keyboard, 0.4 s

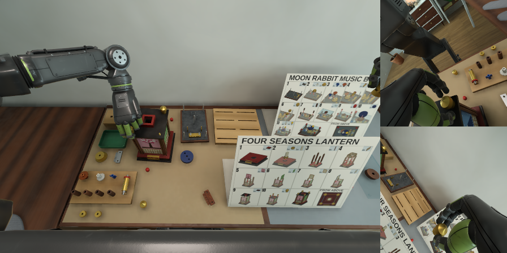R 394 223 257, 0 100 0, -40 0 92, 18, tips 15 28 124, 24 61 125, 6 61 125, -10 43 56, -22 42 51. L -206 464 314, 0 100 -1, -20 1 98, 34, tips 15 -22 124, 24 -71 125, 6 -72 125, -10 -40 66, -22 -39 58. Base. Head 0 55. Camera 679, 0 82 57, 100 0 0

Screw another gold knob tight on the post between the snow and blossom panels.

R> x15
